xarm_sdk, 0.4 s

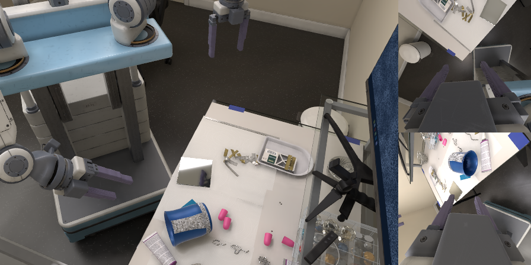R 708 -2 168, 3 68 -74, -2 -74 -68, 50. L 467 391 296, 0 0 -100, 0 -100 0, 80. Camera 1134 -16 808, -60 30 -75, 41 91 3
right.set_servo_cartesian([707.7, -2.0, 168.2, -137.5, -0.4, -2.2])
right.set_gripper_position(533)
left.set_servo_cartesian([467.4, 390.8, 296.2, 180.0, 0.0, 0.0])
left.set_gripper_position(850)

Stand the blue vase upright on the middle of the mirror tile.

right.set_servo_cartesian([754.5, 14.7, 147.6, -118.0, -0.4, -3.2])
right.set_gripper_position(448)
left.set_servo_cartesian([467.4, 390.8, 296.3, 180.0, 0.0, 0.0])
